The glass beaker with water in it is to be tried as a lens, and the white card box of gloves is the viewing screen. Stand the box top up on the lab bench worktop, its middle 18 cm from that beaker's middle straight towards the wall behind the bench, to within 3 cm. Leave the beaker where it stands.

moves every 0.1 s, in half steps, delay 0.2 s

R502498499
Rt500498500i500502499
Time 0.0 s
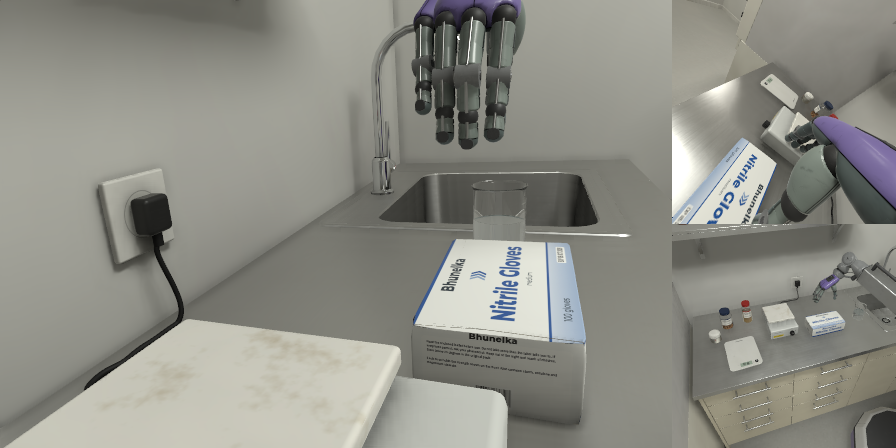C516 R529508349500600500461500408093t515490622i521603619m504605623r487605619l472601598e561465376

Rt500491498i500510495m500506497r500503499
Rt498482493i500518489m500515491r500506497l499506496
Rt500478488i500523483m500522485r500519488l499511492
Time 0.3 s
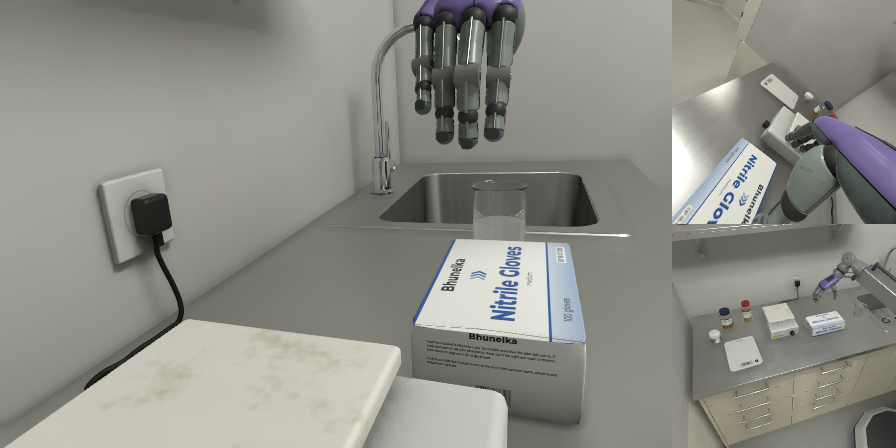C516 R529508349500600500461500408093t515487622i521606618m504606622r487606619l472601598e561465376

Rt501482486i500516486m500521483r500525482l498517485
Rt499490489i500510489m500513488r500517487l498516484
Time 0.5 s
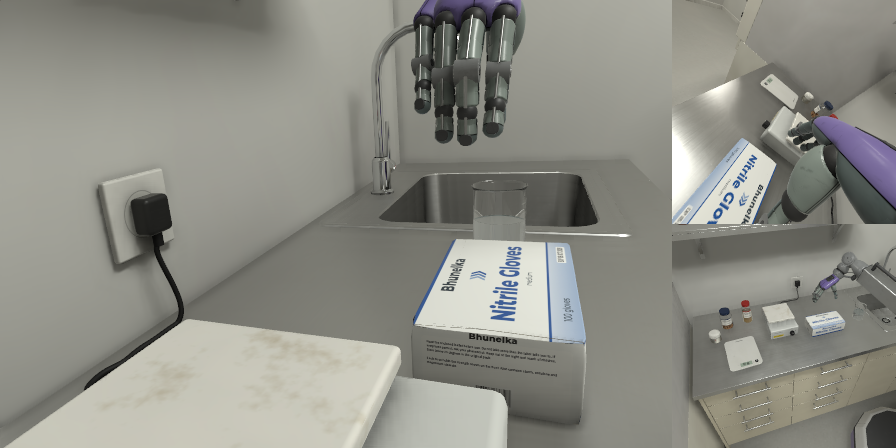C516 R529508349500600500461500408093t514474616i521620610m504619615r487613616l471607595e561465376

Rt501495494r500507493
Rt500498497m500502498r500503495
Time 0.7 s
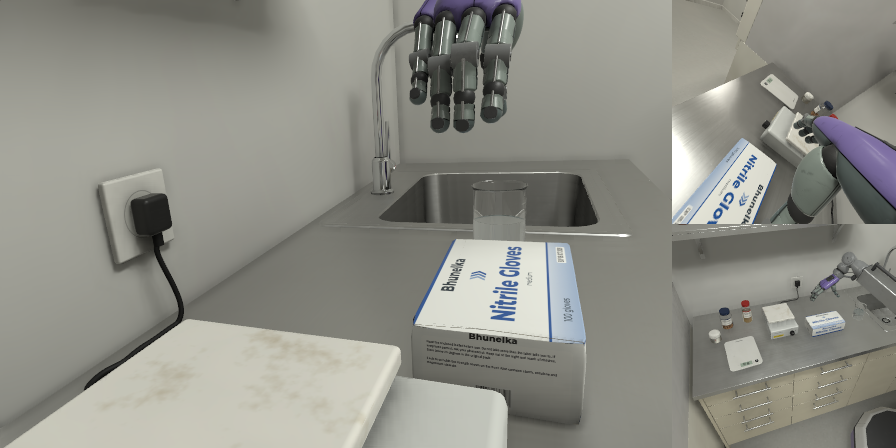C516 R529508349500600500461500408093t515465608i521628601m504630605r487629604l470618585e561465376

Ri500501500m500500501r500501498
R503504500500510500500t500503501i500496504m500496504r500494505l501496505
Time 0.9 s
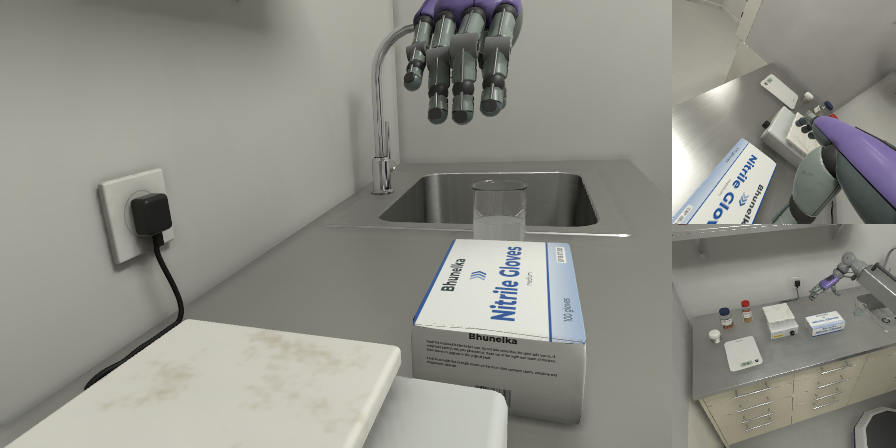C516 R529508349500600500461500408093t515464606i521630599m504632603r487630602l469622580e561465376

R504512502500524500500t500507504i500493507m500492507r500491508
R507522502500540500500t500509508i500490509m500490509
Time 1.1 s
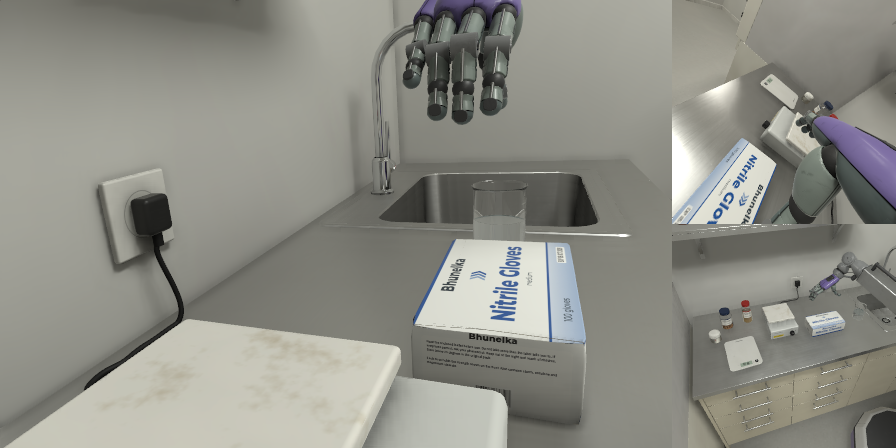C516 R529508349500600500460500408093t515464605i521630600m504631605r487630602l469622580e561466376

R508528501501554502500t500506506i500495505m500495505r500496504l501497504
R508532501501564502500t500504505i500494505m500495504r500497503l501497504
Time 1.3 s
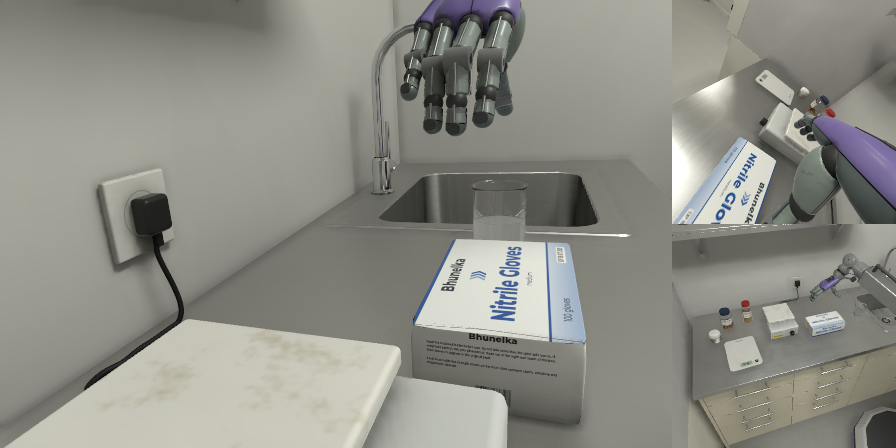C516 R530511350501600500449500414093t515469609i521624605m504625610r487623608l470618584e565467375

R508534501501570502500t500503503
R508536501500570500500t500503502i500497502r500498501
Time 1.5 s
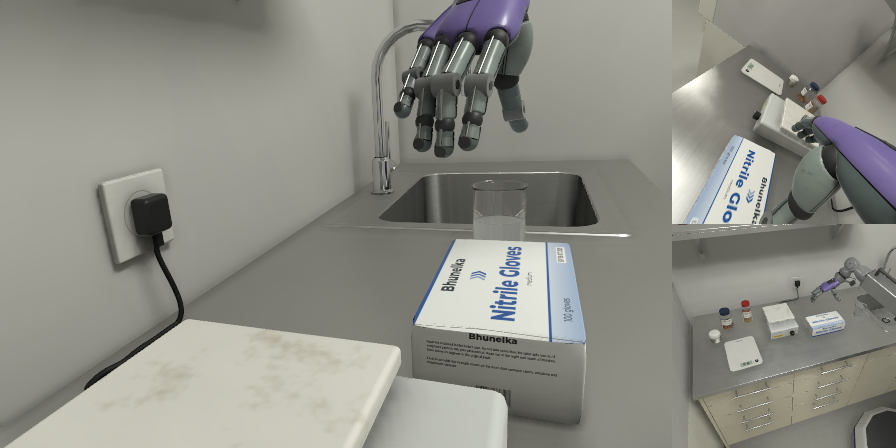C516 R530514350500600500433500426093t515472613i521621608m504622612r487622609l470617586e570470372

R508538501500570500500t501507503i500496502m500497501
R508538501501570502500t500501500i500500499m500499500
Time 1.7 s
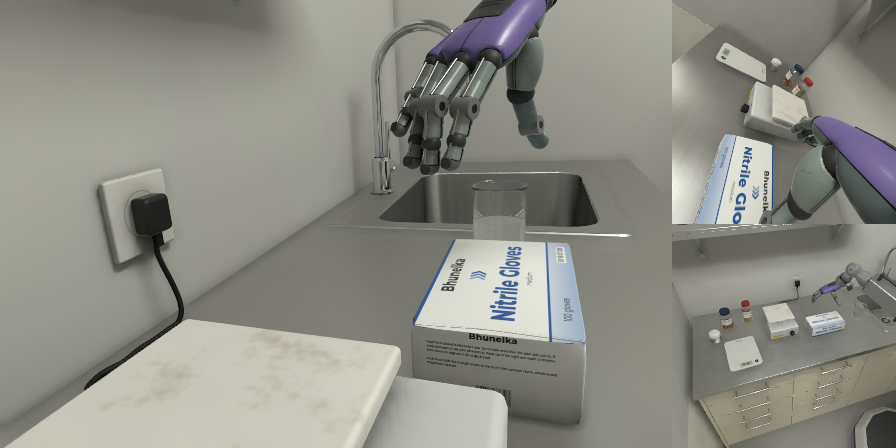C516 R531517350501600500417501444093t515474615i521618610m504620614r487620610l471615588e576474369

R507538502501570502500
R506536500501570502500i500502499m500501500
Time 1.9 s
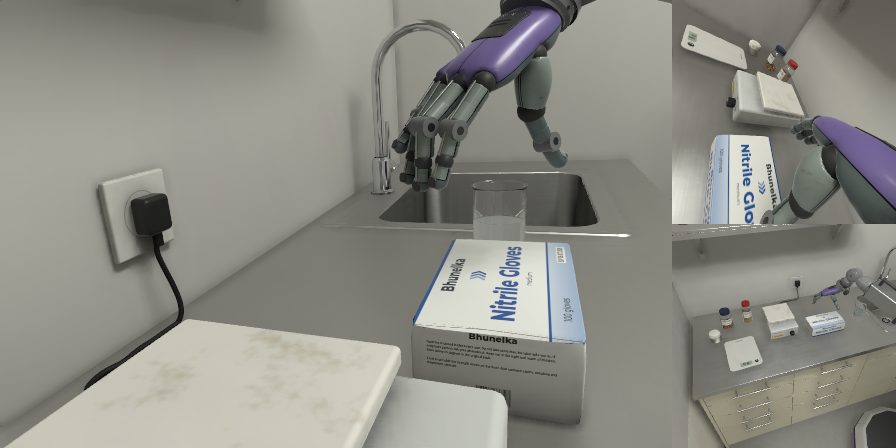C516 R532521350501600500407501464093t515478616i521616611m504619614r487620610l471615588e580477365

R506536500501570502500
R504536499501568502500
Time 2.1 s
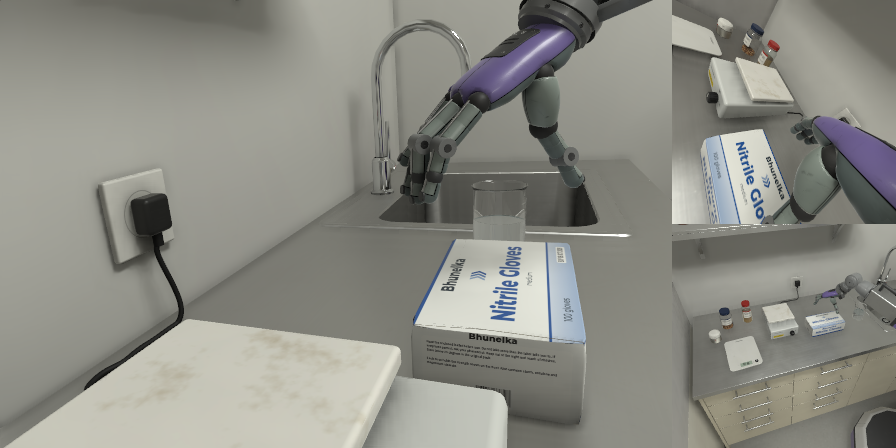C516 R532525350501600499401501487093t515476615i521618609m504619614r487620610l471615588e583480360

R504534499501564502500
R503530500500552500500
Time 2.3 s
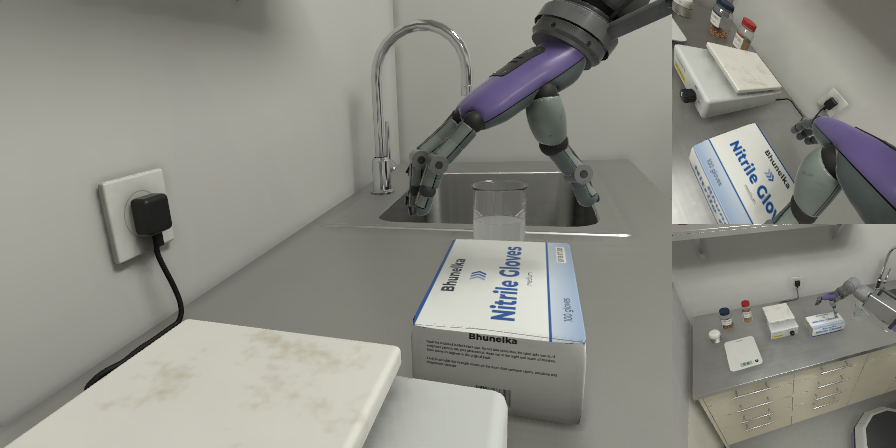C516 R533528350500600500400500510093t515475615i521619610m504620614r487620610l471615588e585483355

R501524502502538499500
R503518500502522499500
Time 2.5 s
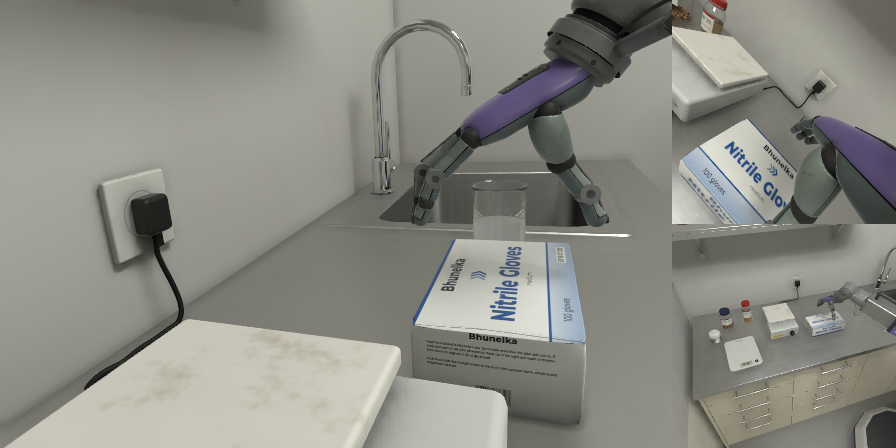C516 R533531350500600499404500528093t515475615i521619610m504620614r487620610l471615588e585486351

R503514500
R503510500
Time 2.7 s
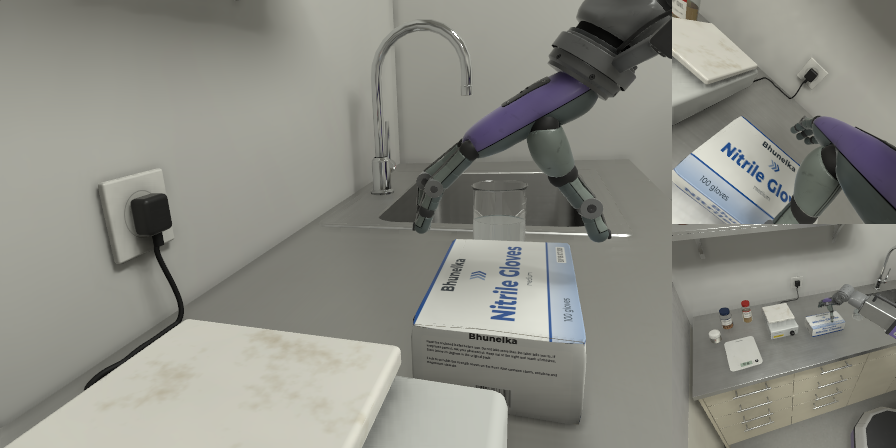C516 R533533351500600500407500535093t515475615i521619610m504620614r487620610l471615588e585487349

hold
hold
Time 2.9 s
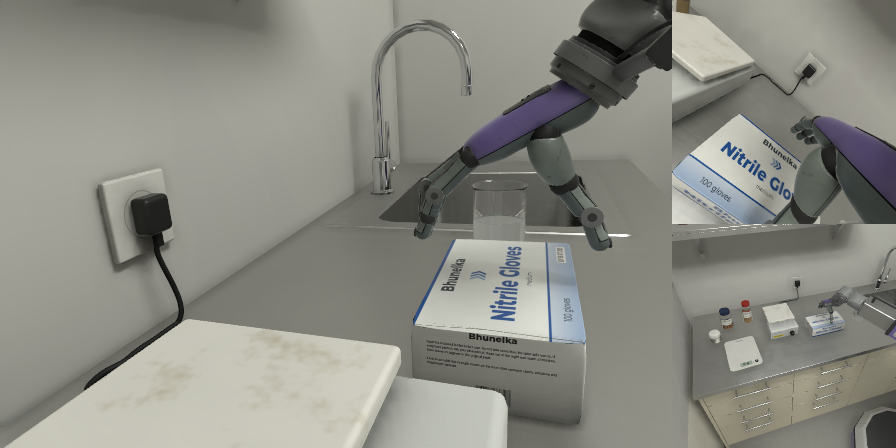C516 R533535351500600500407500538093t515475615i521619610m504620614r487620610l471615588e584489348

hold
hold
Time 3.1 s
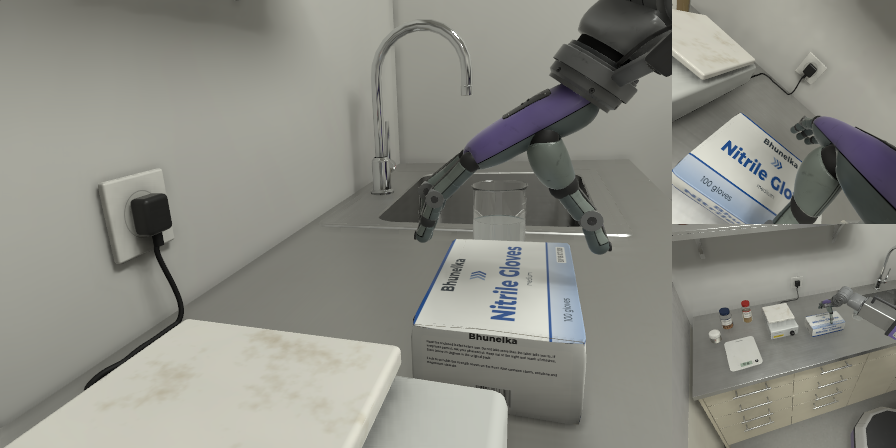C516 R533535351500600500407500537093t515475615i521619610m504620614r487620610l471615588e584489348

hold
hold
R503496500
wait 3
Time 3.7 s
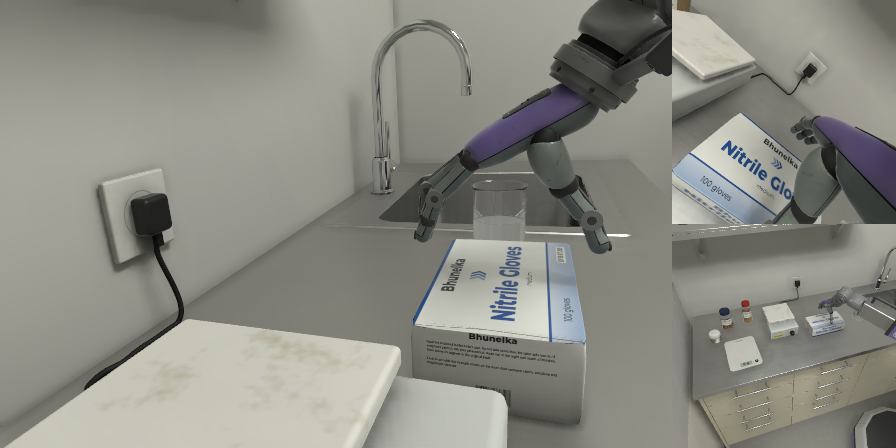C516 R533535351500600500407500537093t515475615i521619610m504620614r487620610l471615588e585489348

R500516500500502500500
R500532500
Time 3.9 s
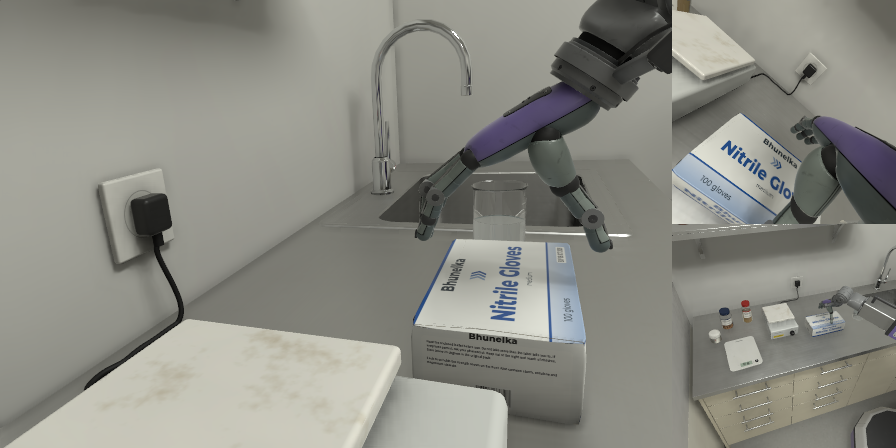C516 R533534351500600500407500537093t515475615i521619610m504620614r487620610l471615588e585489348

R501544502
R503544500
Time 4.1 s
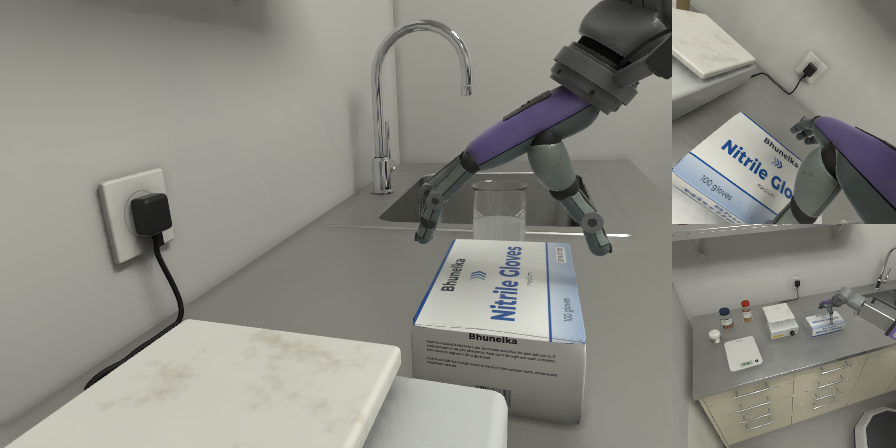C516 R533537351500600500408500538093t515475615i521619610m504620614r487620610l471615588e584491348

R503536500
R502524499
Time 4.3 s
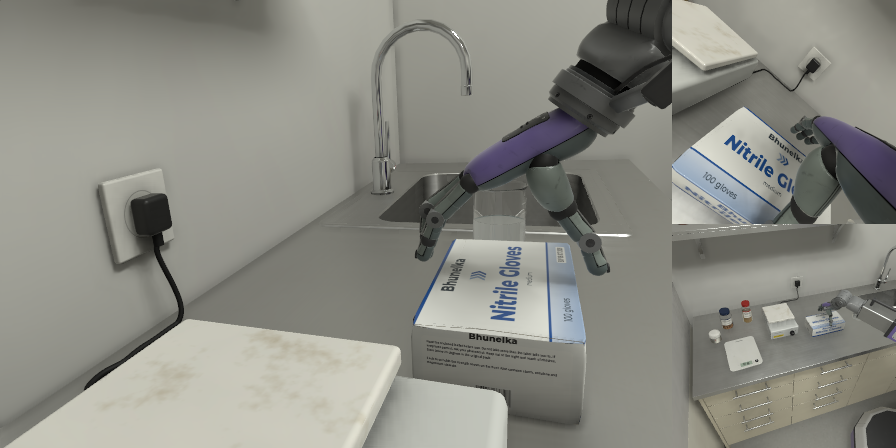C516 R533542351500600500408500538093t515475615i521619610m504620614r487620610l471615588e585495348

hold
hold
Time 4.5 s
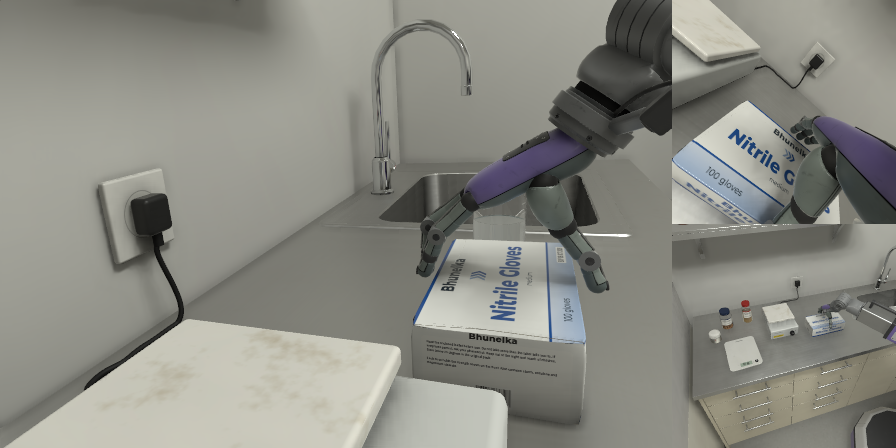C516 R533545351500600500408500538093t515475615i521619610m504620614r487620610l471615588e585497348

hold
Rt500502501i500497502m500498502r500498501l501498502
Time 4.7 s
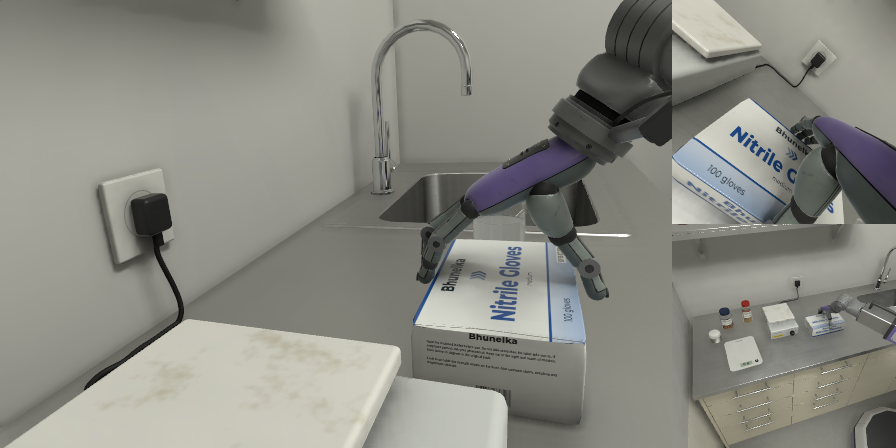C516 R533545351500600500408500538093t515475615i521619610m504620614r487620610l471615588e585497348

Rt500505502i500494504m500494504r500495504l501495504
Rl501495504
Rt500504501i500500499m500494504r500495503l500495504
R503500500t500501500i500497501m500498500r500498501l500495504
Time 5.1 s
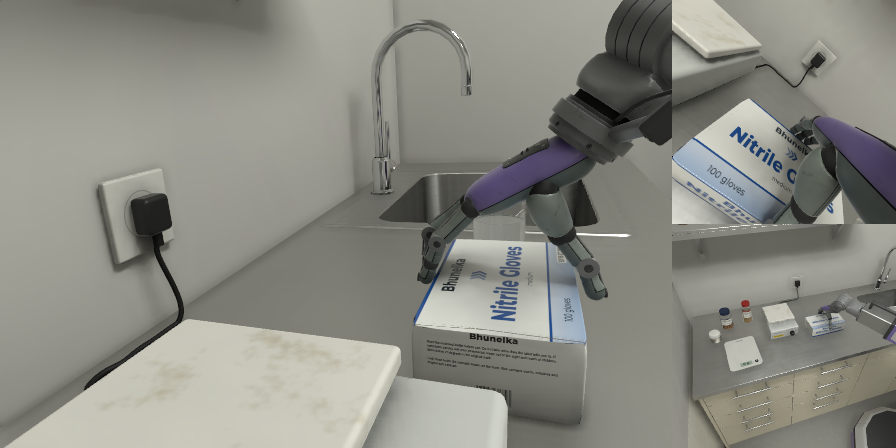C516 R533545351500600500408500538093t515478616i521616611m504617616r487617612l472612591e585497348

Rt500511504i500493503m500497500r500497501
Rt500521507i500488505m500494501
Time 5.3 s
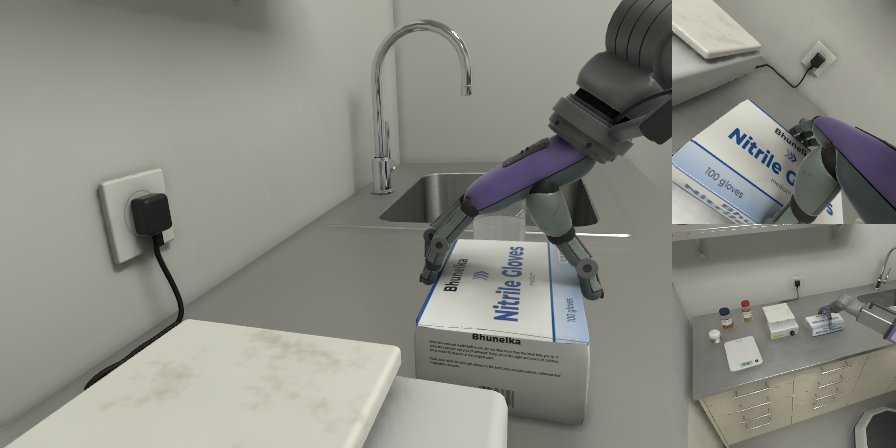C516 R533545351500600500408500538093t515479616i521616611m504615618r487615614l472609593e585497348

Rt500524507m500494501r500497501
Rt501525506i500488505m500493502l500499501
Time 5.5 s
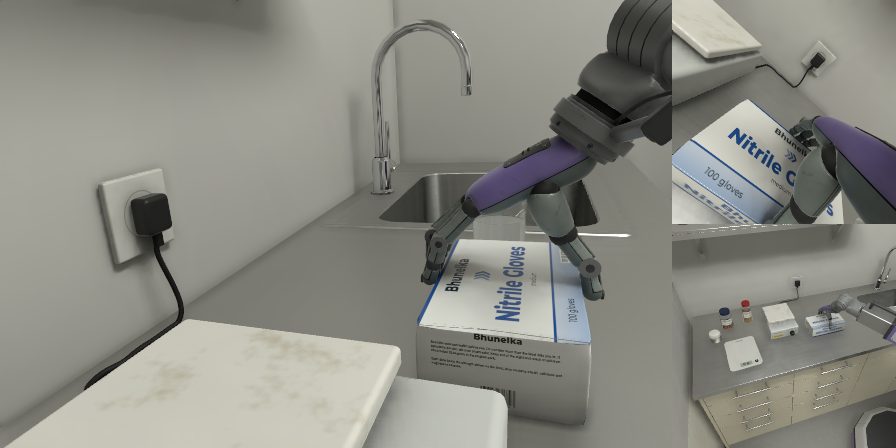C516 R533545351500600500408500538093t515479616i521614612m504614617r487615614l472606595e585497348

R500496500i500487505m500492502
R500492500t501522505l500499501
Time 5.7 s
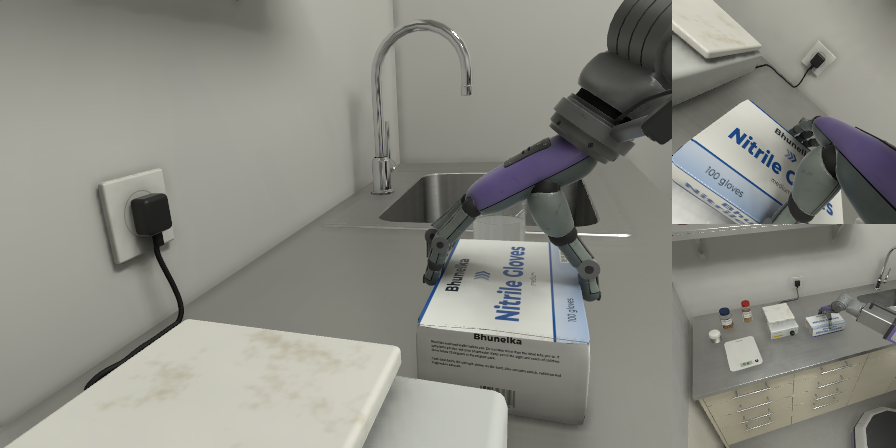C516 R533545351500600500408500538093t515482618i521614613m504614617r487615614l472606595e585497348

R500480500t500521505
R500466500
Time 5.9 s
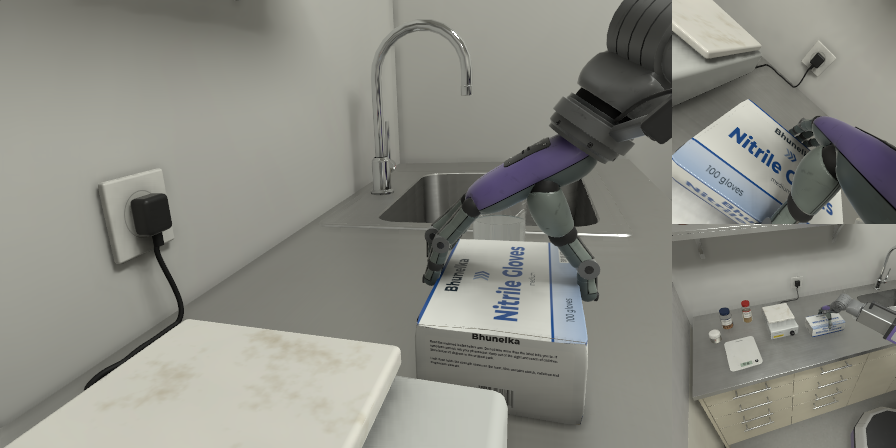C516 R533545351500600500408500538093t516483618i521614613m504613618r487615614l472605596e585497348

R503448500
R503440500
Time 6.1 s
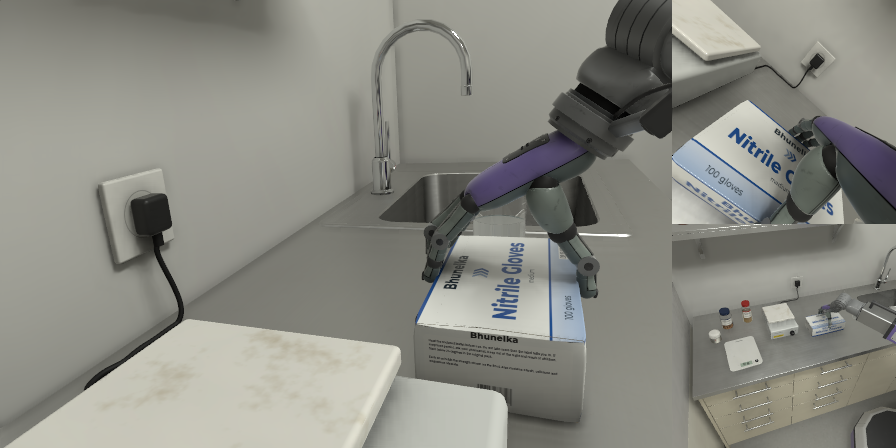C516 R533542351500600500408500538093t516483618i521613613m504613618r487615614l472605596e585495348

R503454500
hold
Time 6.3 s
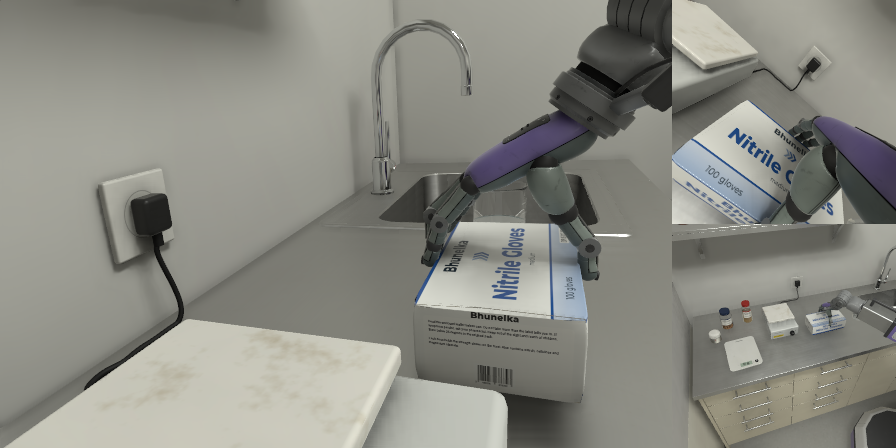C516 R533538351500600500408500538093t516483618i521613613m504613618r487615614l472605596e585493348

R500494500t499521505
hold
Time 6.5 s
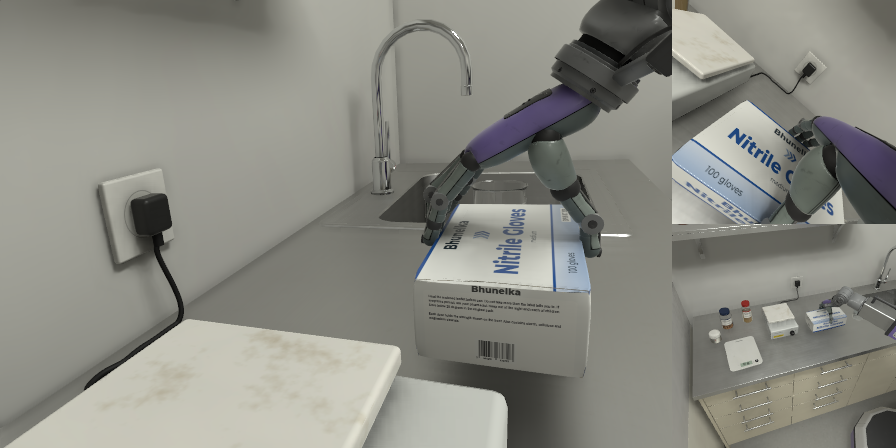C516 R533535351500600500408500538093t516483618i521613613m504613618r487614614l472605596e585489348

hold
R489496520
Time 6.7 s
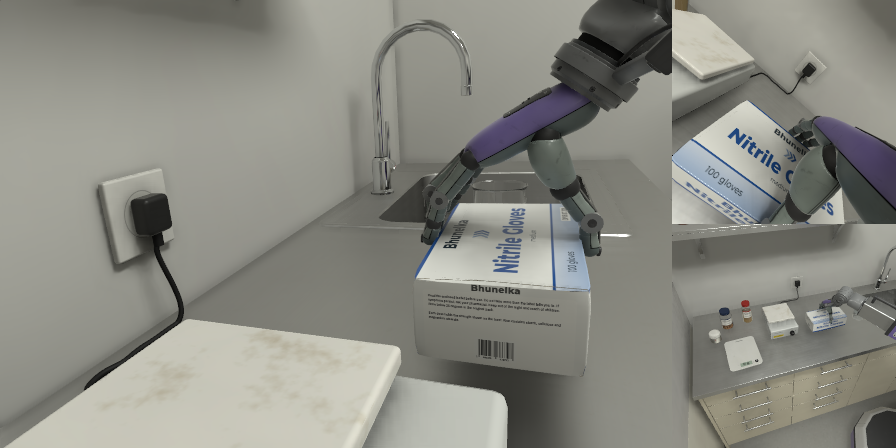C516 R533535351500600500408500538093t515483618i521613613m504613618r487615614l472605596e585489348

R473496542
R454496569
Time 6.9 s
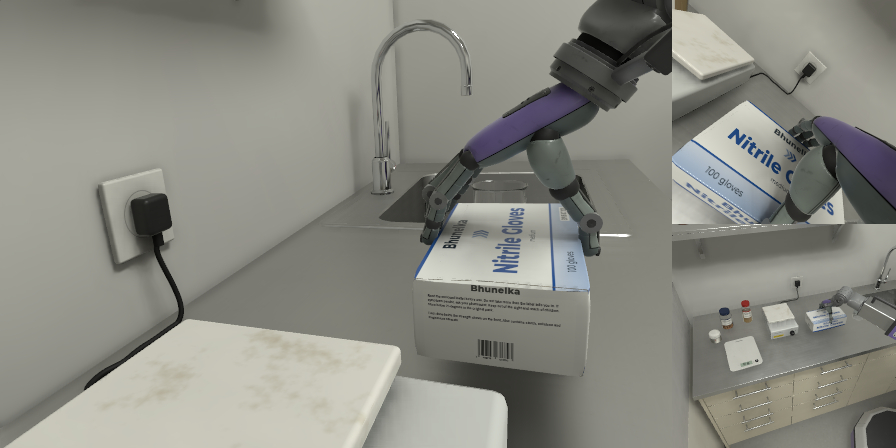C516 R532535352500600500408500538093t515483618i521613613m504613618r487614614l472605596e584489349

R444494580
R439494592
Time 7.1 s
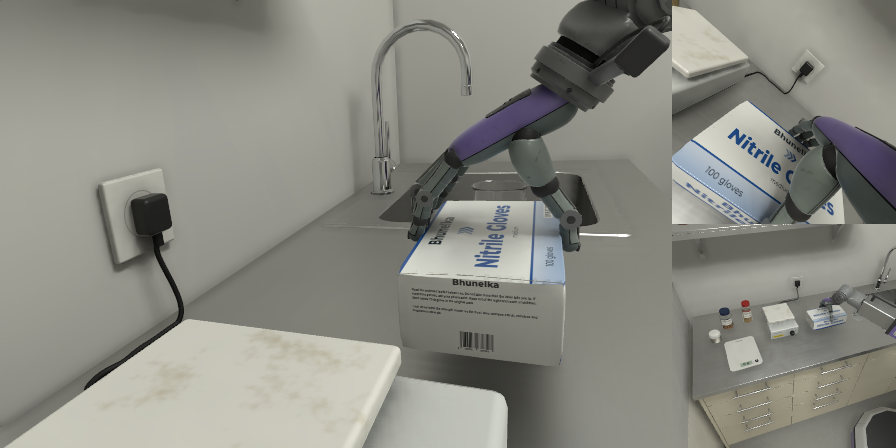C516 R530535356501600500408500538093t515483618i521613613m504613618r487615614l472605596e582489351

R440496596
R443496599501500502500
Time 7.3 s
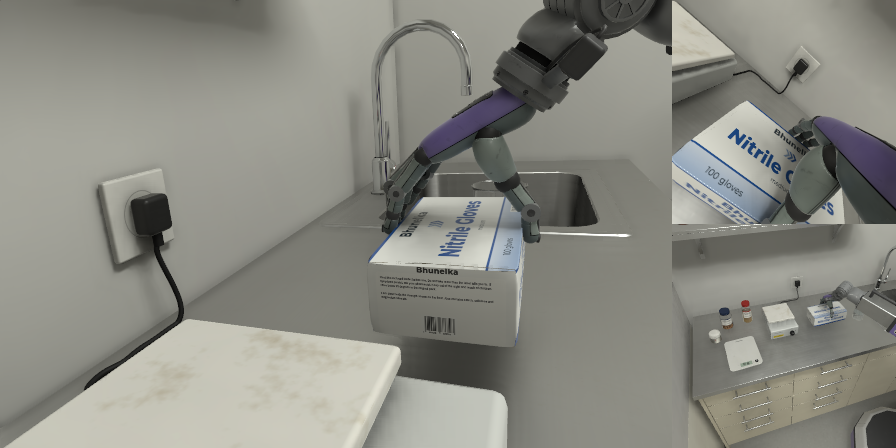C516 R522535366501600500408501538093t515483618i521613613m504613618r487615614l472605596e574488361

R446496602
R454494606
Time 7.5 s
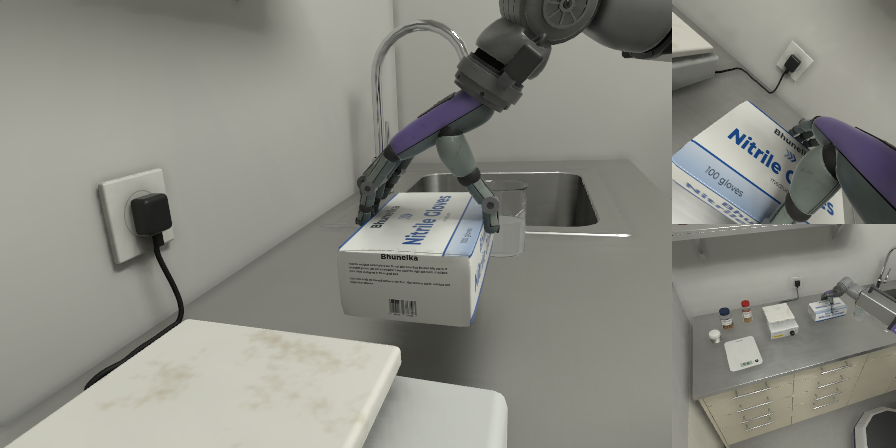C516 R516535375501600500408501538093t515483618i521613613m504613618r487615614l472605596e568488369

R464494608
R478494609
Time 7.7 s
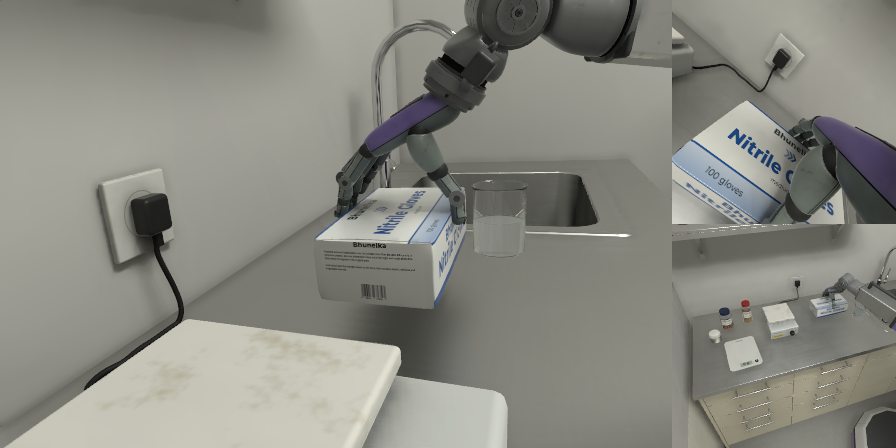C516 R512535383501600500407501538093t515483618i521613613m504613618r487615614l472605596e566488373

R488496611501498502500
R496498609
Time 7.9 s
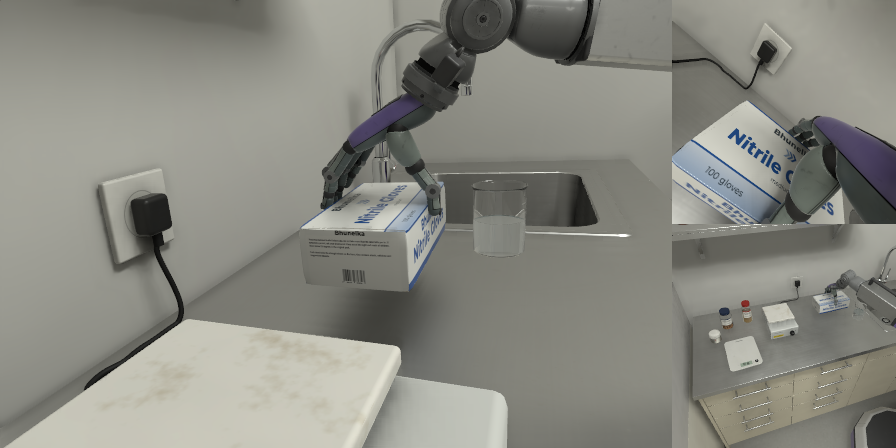C516 R509535393501600500407501538093t515483618i521613613m504613618r487615614l472605596e561488382

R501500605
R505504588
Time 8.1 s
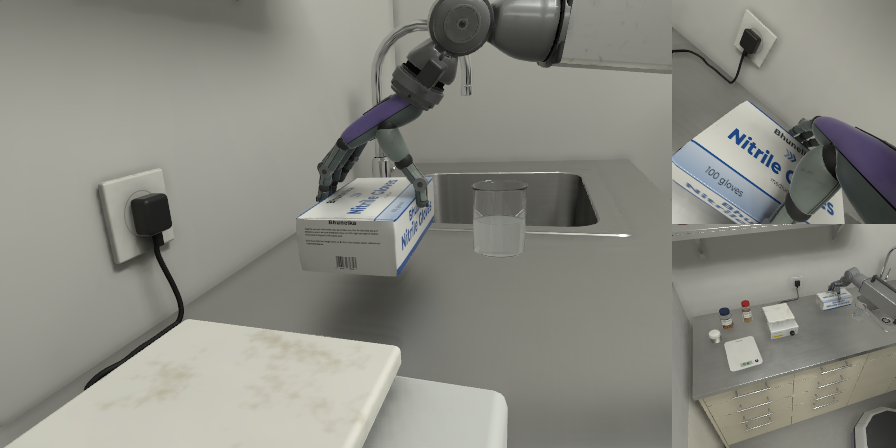C516 R507535407500600500407500537093t515483618i521613613m504613618r487615614l472605596e559488396

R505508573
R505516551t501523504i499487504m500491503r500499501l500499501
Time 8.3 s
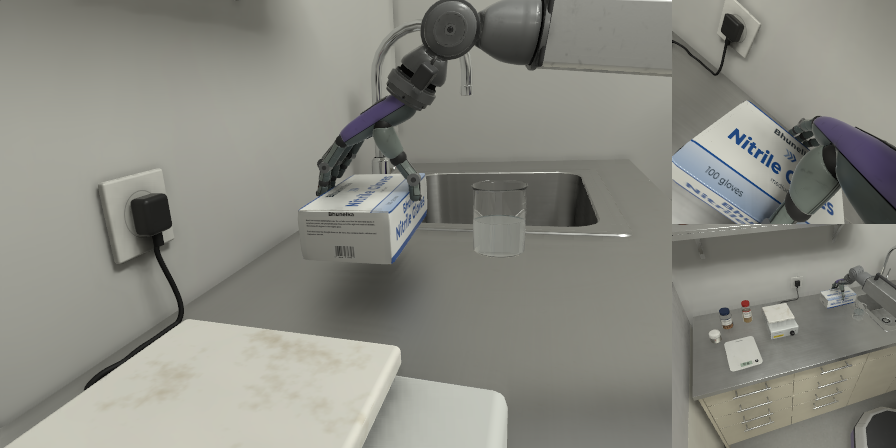C516 R508535416500600500407500537093t515484619i521611614m504613618r487614614l472605596e559489404

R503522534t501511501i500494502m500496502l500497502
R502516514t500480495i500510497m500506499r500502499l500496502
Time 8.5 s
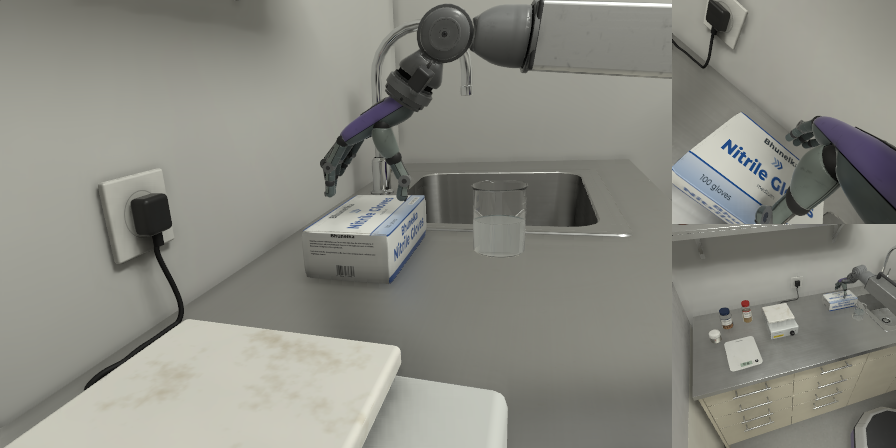C516 R508537422500600500407500537086t515502623i521601617m504606619r487613615l472605596e559490409

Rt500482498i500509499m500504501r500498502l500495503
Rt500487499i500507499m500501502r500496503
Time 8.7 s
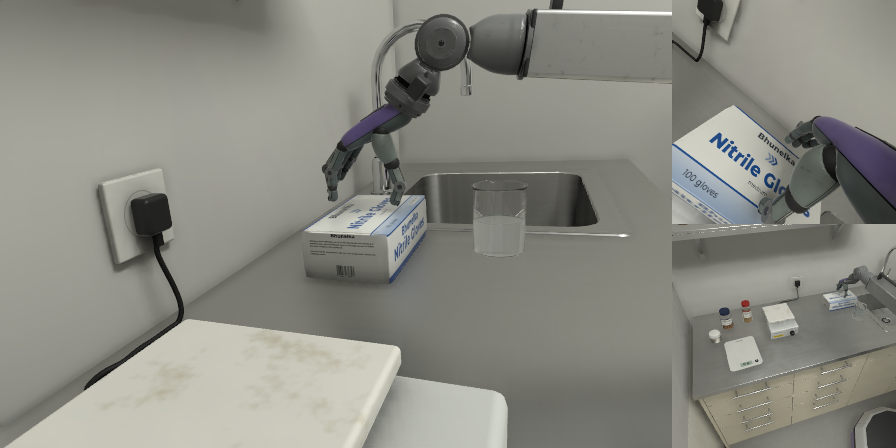C516 R508539424500600500407500537084t515504623i521600618m504605620r487613615l472602598e559492410

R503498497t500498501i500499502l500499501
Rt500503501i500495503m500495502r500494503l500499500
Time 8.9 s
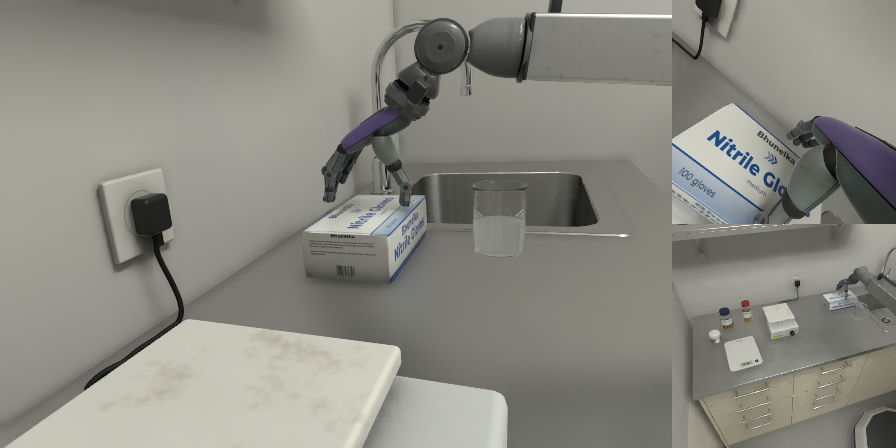C516 R508539424500600500407500537093t515489621i521608616m504609620r487613615l472600599e559492411

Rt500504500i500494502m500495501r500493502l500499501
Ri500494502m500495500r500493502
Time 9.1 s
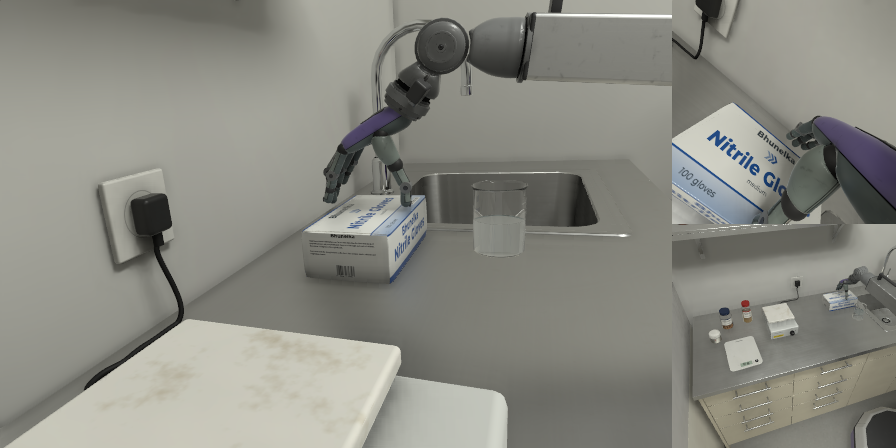C516 R508539424500600500407500537093t515490622i521606618m504606622r488609618l472599600e560492410

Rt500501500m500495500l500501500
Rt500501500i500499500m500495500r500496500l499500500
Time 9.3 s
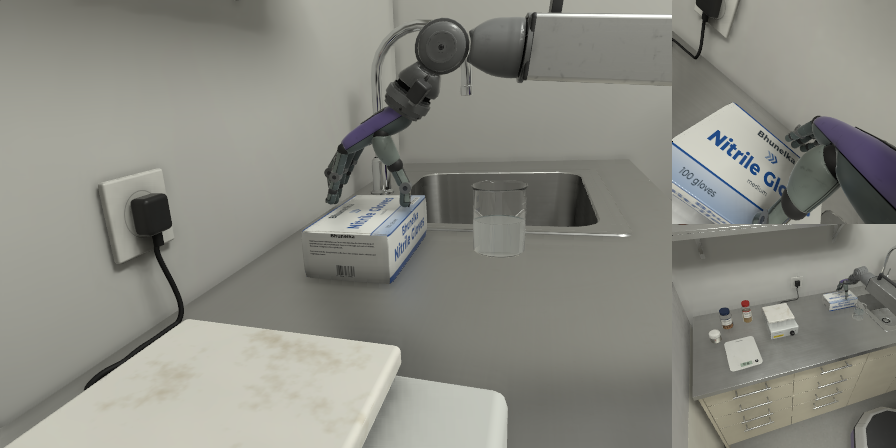C516 R508539424500600500407500537093t515493622i521602619m504603623r488604619l472598600e560492410

R502494499t500497500i500502499m500503500r500502500l500503499
R502480499t500494499i500506498m500508499r500506498l500504497
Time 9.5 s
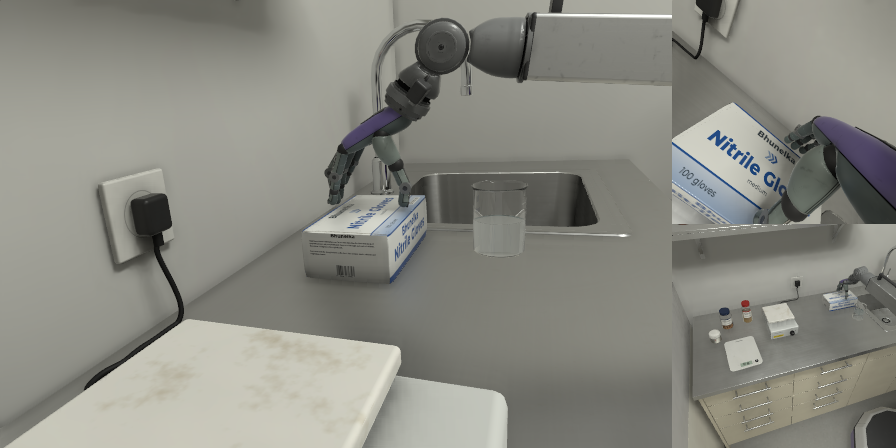C516 R508539424500600500407500537092t515493622i521600620m504600623r488602620l472599600e560492410

R502468499t500490497i500509496m500512497r500510496l500508495
R502472499t499490495i500511494m500512494r500510495l501507495
